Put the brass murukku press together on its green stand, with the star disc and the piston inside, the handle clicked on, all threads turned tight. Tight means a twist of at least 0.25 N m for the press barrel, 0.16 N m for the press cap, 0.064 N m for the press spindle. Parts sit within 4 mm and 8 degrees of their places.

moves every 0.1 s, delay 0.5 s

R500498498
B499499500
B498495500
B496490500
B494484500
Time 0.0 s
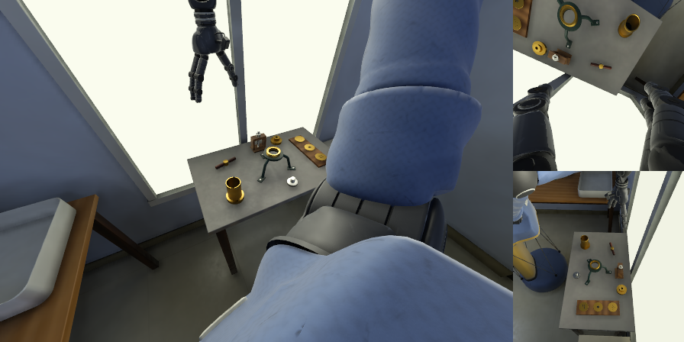C545 R465559417500600500434500425152t500408677i515590678m485590678e568459376

B492479500
R501499499 B490474500
B488469500
B487465500
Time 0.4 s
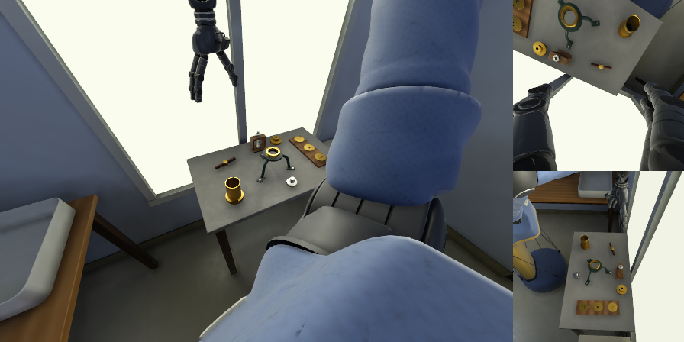C545 R466559417500600500434500425152t500408677i515590678m485590678e569459376

B485462500
B484458500
B482454500
B481452500
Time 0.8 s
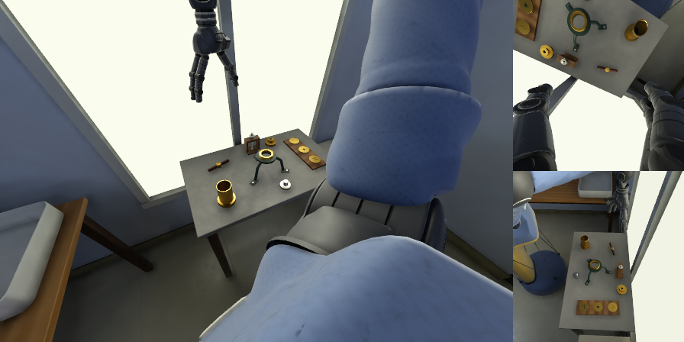C545 R466559417500600500434500425152t500408677i515590678m485590678e568459376

B481450500
B481448500
B480447500
B479447500
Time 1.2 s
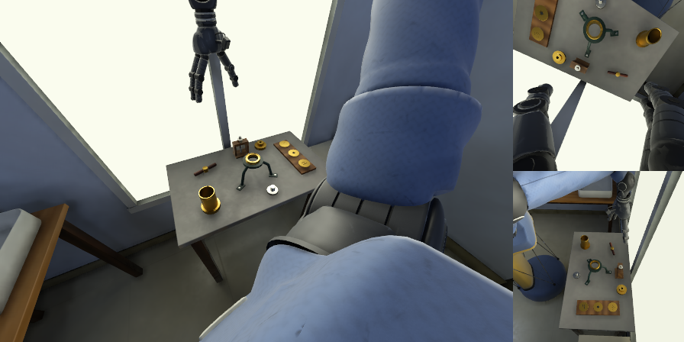C545 R466559417500600500434500425152t500408677i515590678m485590678e567459375

B479447500
B479447500
B480449500
B481450500
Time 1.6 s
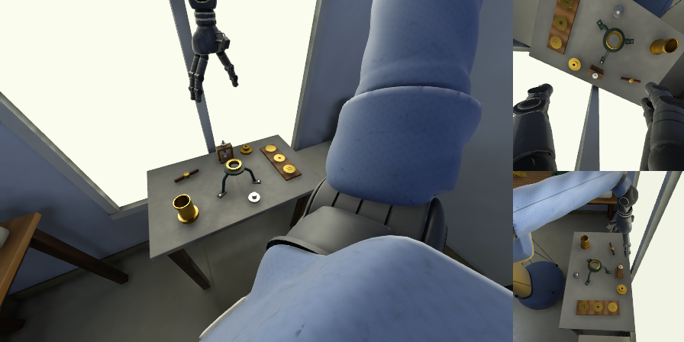C545 R466559417500600500434500425152t500408677i515590678m485590678e566459375

B482452500
B483455500
B484459500
B485462500
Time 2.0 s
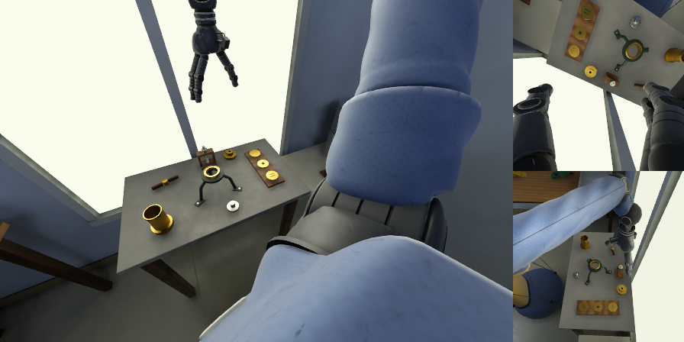C545 R465559417500600500434500425152t500408677i515590678m485590678e566459375

B486466500
B488470500
B490475500
B493480500
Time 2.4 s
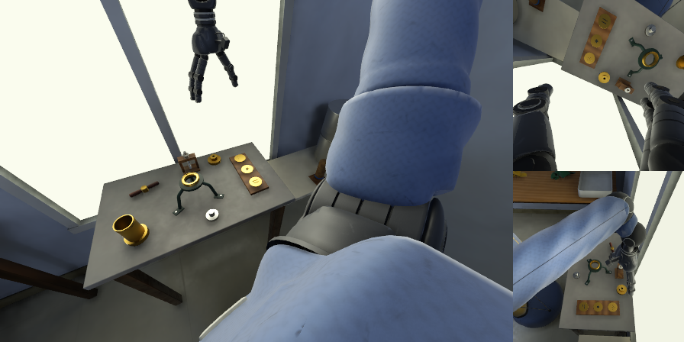C545 R465560417500600500434500425152t500408677i515590678m485590678e566459375

B495485500
B496490500
hold
hold
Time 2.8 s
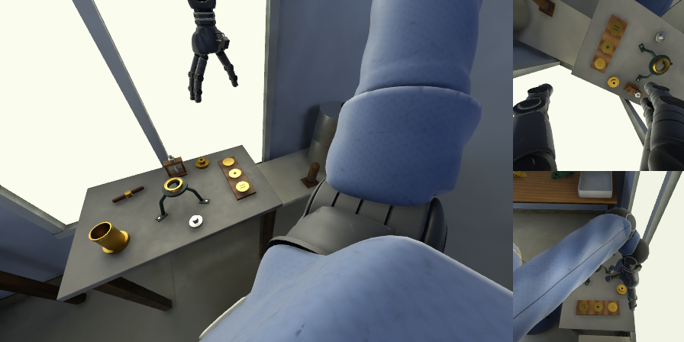C545 R465559417500600500434500425152t500408677i515590678m485590678e567459375

hold
hold
hold
hold
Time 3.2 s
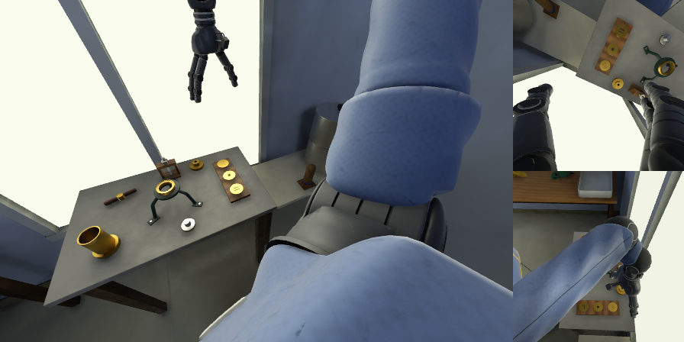C545 R465560417500600500434500425152t500408677i515590678m485590678e568459376

hold
hold
R501509494500499500500t500503500i500497500m500497500
R502521490500498500500t500512500i500489500m500489500
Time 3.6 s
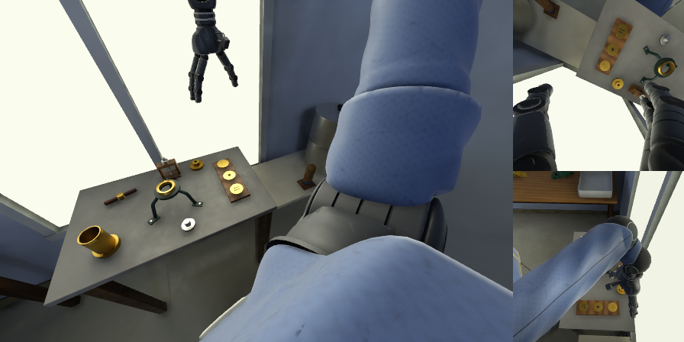C545 R465559417500600500434500425152t500408677i515590678m485590678e568459376

R503536485500496500500i500489500m500489500
R503546481500494500500t500510499i500490499m500490499
R504554478500493500500t500507499i500490499m500490499
R504557476500493500500t500506500i500489500m500489500
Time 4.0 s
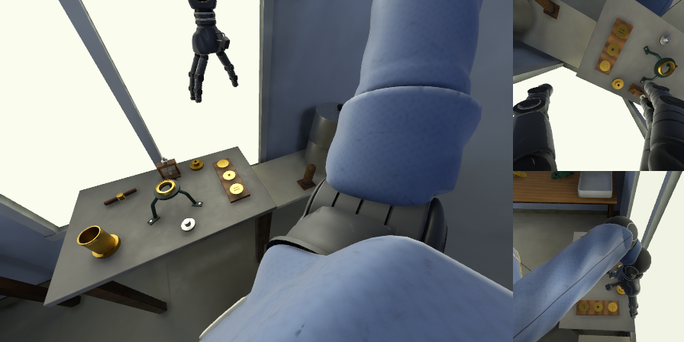C545 R465560417500600500434500425152t500408677i515590678m485590678e568459376

R504557476500493500500t500506500i500488500m500488500e503528522
R504558476500492501500t500507500i500488500m500488500
R504558477500492501500t500507500i500488500m500488500
R505557476499493501500t500508500i500488500m500488500
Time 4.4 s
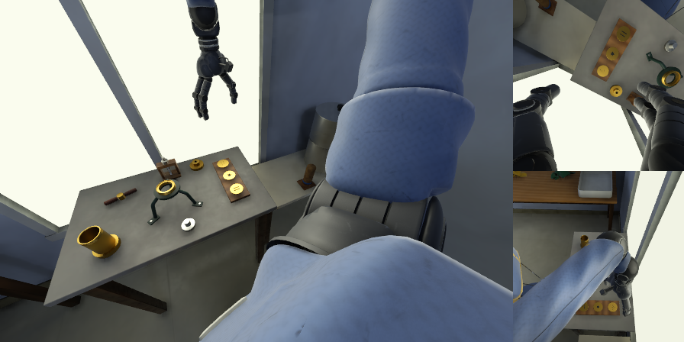C545 R467577411500600500439500421131t500422677i515576678m485576678e570464381

R504557477500493500500t500508500i500495500m500495500
R504556478500493500500t500509500i500495500m500495500
R503551481500493501500t500509500
R503543486500494501500t500498500i500499500m500499500e493527517
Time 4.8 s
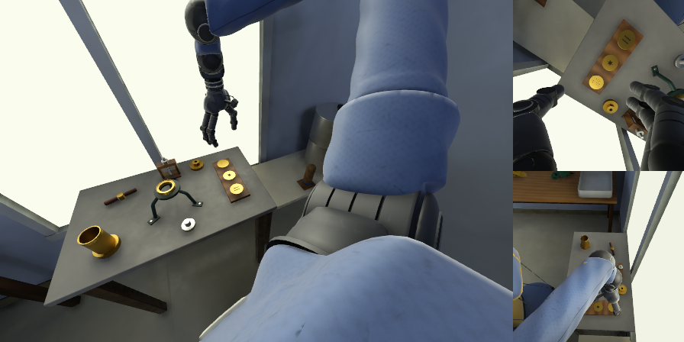C545 R468602402500600501448501414108t500431677i515561678m485561678e570474389

R503531490500496501500t500505500i500493500m500493500e495522513
R502520494500498501500t500502500i500499500m500499500
R500508496t500505500
Rt500503500i500499500m500499500
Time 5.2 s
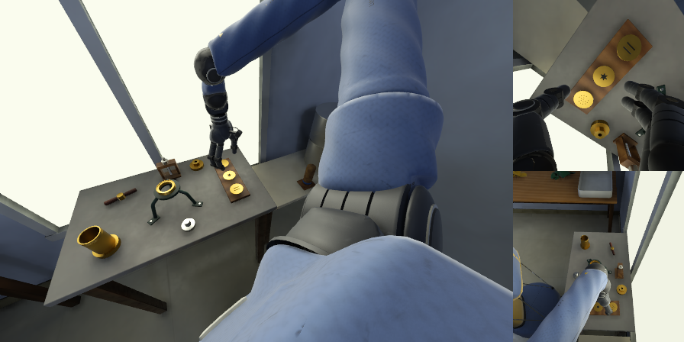C545 R470627393501600500458501409089t500441677i515552678m485552678e563483396

R500498499t500503500i500501500m500501500
hold
hold
hold
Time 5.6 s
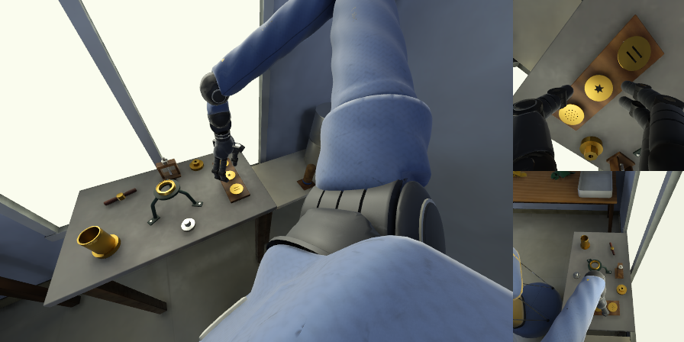C545 R471639389500600500462500407082t500445677i515549678m485549678e559490401

R500498498
R500497498
hold
hold
hold
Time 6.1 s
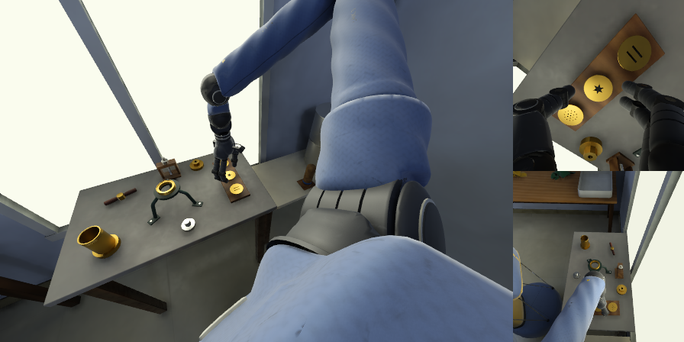C545 R471639389500600500462500407080t500448677i515550678m485550678e559491401

R500500499t500505500i500495500m500495500
R500501500499500500500
R500503500t500505500i500495500m500495500
R500504500t500501500i500499500m500499500
R500504499t500507499i500495499m500495499
R500504499t500503500i500498500m500498500
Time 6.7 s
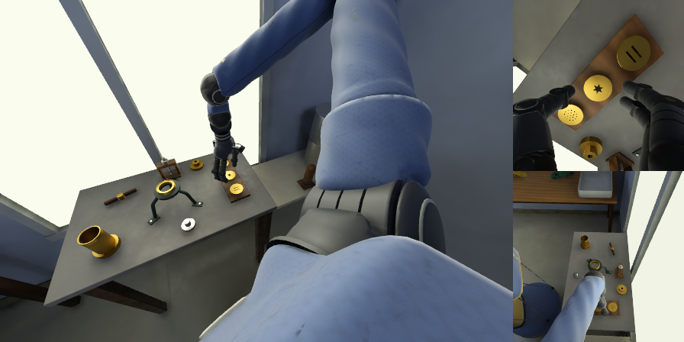C545 R471639389500600500462500407080t500448677i515550678m485550678e560491401

R500504498t500506499i500495500m500495500
R500504499t500499500i500500501m500500501
R500504499i500501500m500501500
R500504499
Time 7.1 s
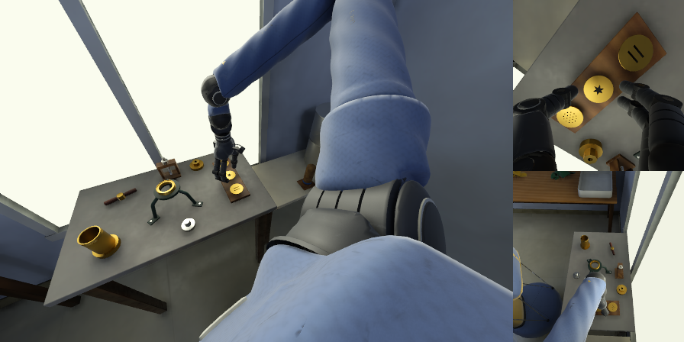C545 R471641390500600499462499407070t500453677i515545678m485545678e559492402

R500504498
R500503499
R500498499
hold
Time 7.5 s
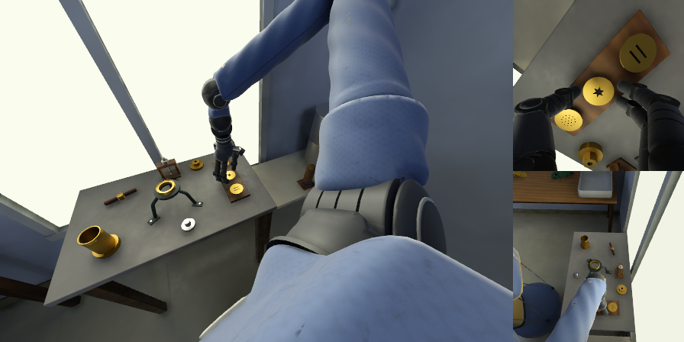C545 R471643390500600499462499407062t500457676i515542678m485542678e558493402

hold
hold
hold
hold
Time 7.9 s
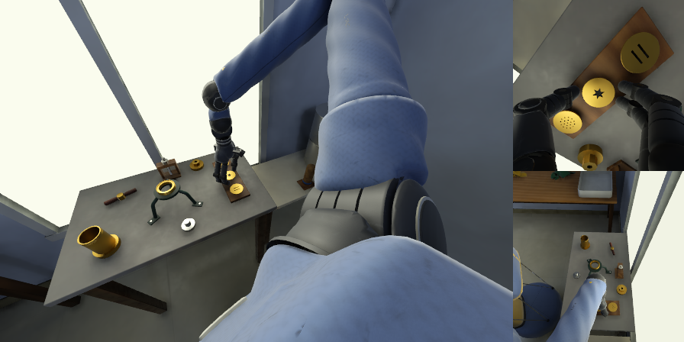C545 R471645390500600499462500407065t500456676i515543678m485543678e557494403

Rt500501500i500499500m500499500
R500499499t500505500i500495500m500495500
R500500499
Rt500505500i500495500m500495500
Rt500505500i500495500m500495500
Ri500495500
Rt500505500i500495500m500495500
Rt500500501i500500501m500495500
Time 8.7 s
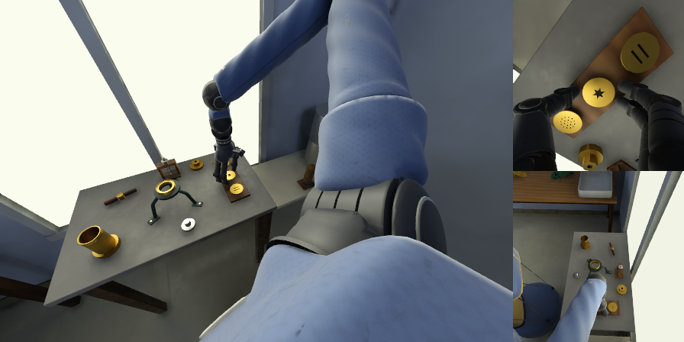C545 R471645390500600499462499407063t500457676i515542678m485542678e558494403

Rt500502500i500499500m500499500
Rt500505499i500497499m500498499
Rt500508498i500495499m500497499
Ri500496499
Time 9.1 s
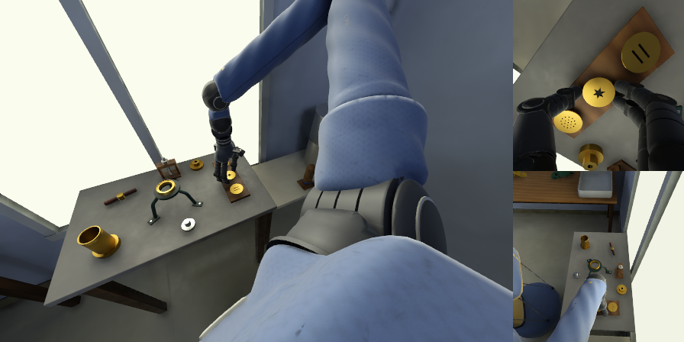C545 R471645390500600500462500407053t500461677i515535678m485536678e557493403

Ri500495499m500495499
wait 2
R500491498
R498482496
R488473490
R476469484
R464468477
R458469473
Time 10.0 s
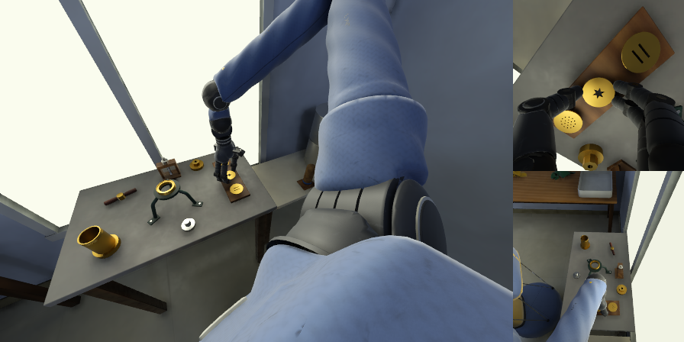C545 R471645390500600500462500407051t500462676i515534678m485535678e557493403

R455471471e465493498
R455472470e467500501
R455474471e465501501
R454475470e462502500
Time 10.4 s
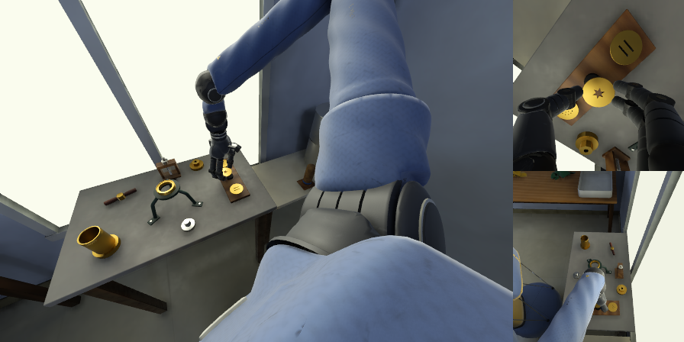C545 R466635386500600499462499407050t500462676i515534678m485535678e555487400

R452478468e458500497
R452482469e457503497
R457491472e459513502
R465501477e466526509
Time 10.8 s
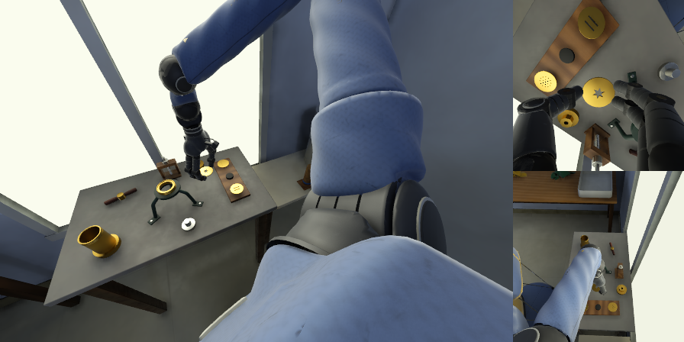C545 R448623375500600500462500407050t500462676i515534678m485535678e539481397

R478510485e477530512
R490513492e487526511
R498508496e496516508
R500502498
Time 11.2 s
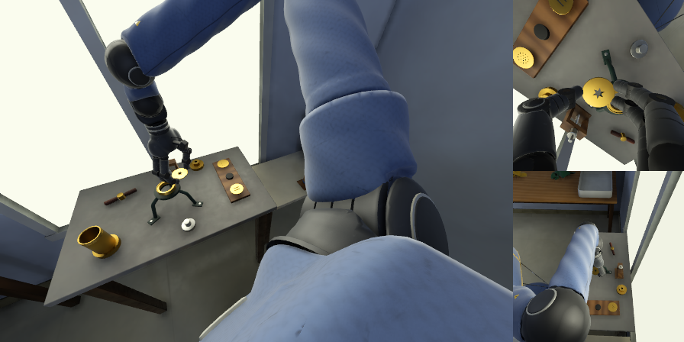C545 R428615362500600500462500407050t500462676i515534678m485535678e520480395

R500499498
hold
hold
hold
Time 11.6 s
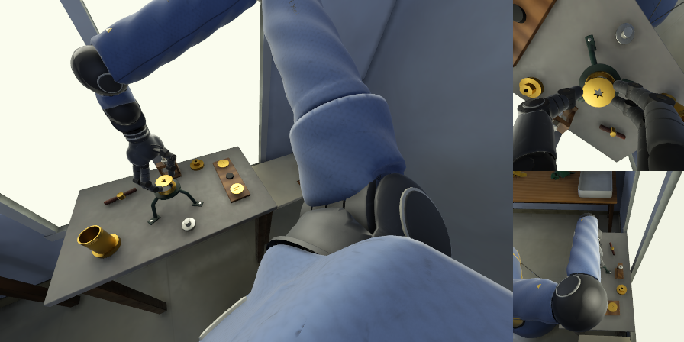C545 R418618355501600499462499407050t500462676i515534678m485535678e509489398

R500500499
R499502498
R499503497e498508503
R500503498e499508504
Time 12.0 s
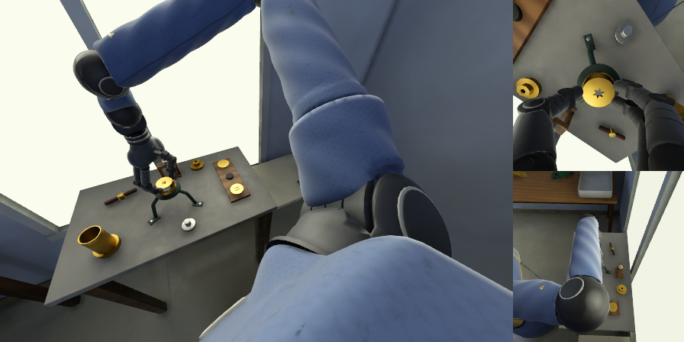C545 R418619355500600499462499407050t500462676i515534678m485535678e509491399

R500503499e499507503
R500503499e500505503
R500503498e499506502
R500503498e499505502
R500503499e499506503
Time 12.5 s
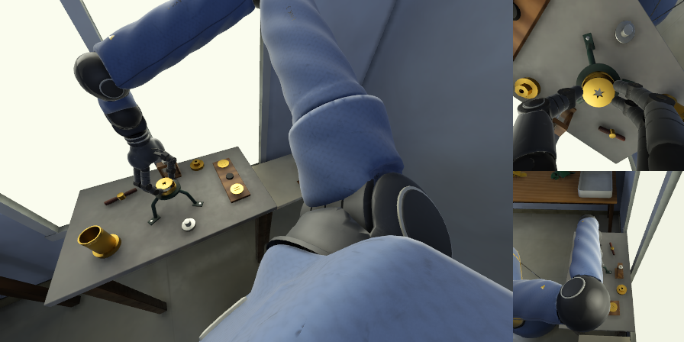C545 R418620355500600499462499407050t500462676i515534678m485535678e508491399

R500498499e501502501
hold
hold
hold
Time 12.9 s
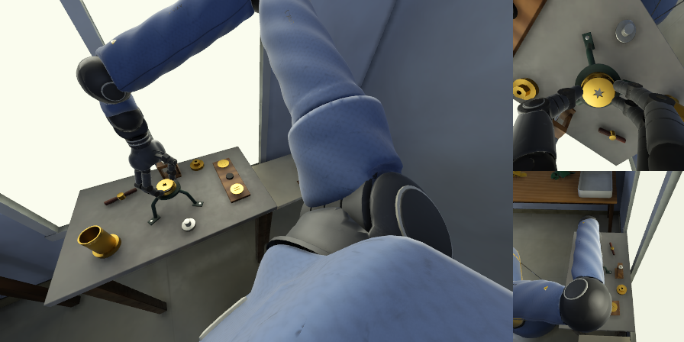C545 R418622355500600499462499407050t500462676i515534678m485535678e508493400

hold
hold
Rt500505499i500496499m500496499
R501498499t500502500i500499500m500499500
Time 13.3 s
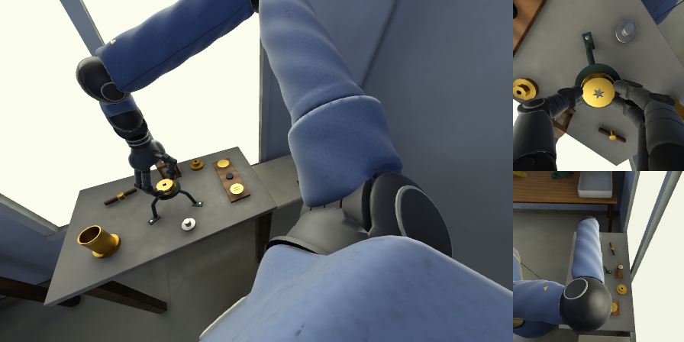C545 R417621355500600499462499407050t500462676i515534678m485535678e508493400

Rt500499500i500501500m500501500
R500497498t500498500i500502500m500502500
R500492498t500497500i500503500m500503500
R502486496t500496500i500505500m500505500
R511486487i500506500m500505500
R521491476501500500500m500504500e509496500
R529501466e507501502
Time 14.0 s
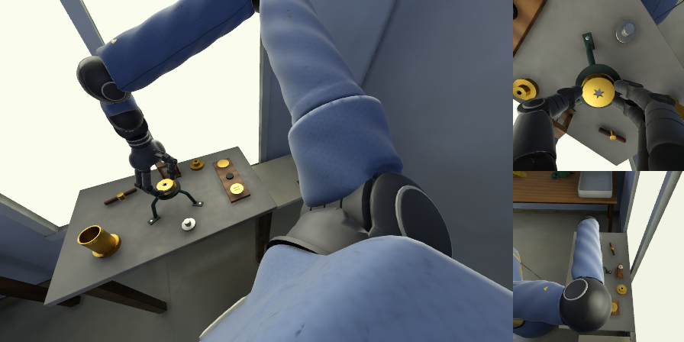C545 R418621355500600499462499407053t500460676i515536678m485536678e508493400

R534511461e503505503
R534520461500499499500e496510504
R531526464e491514505
R523530473e488519507
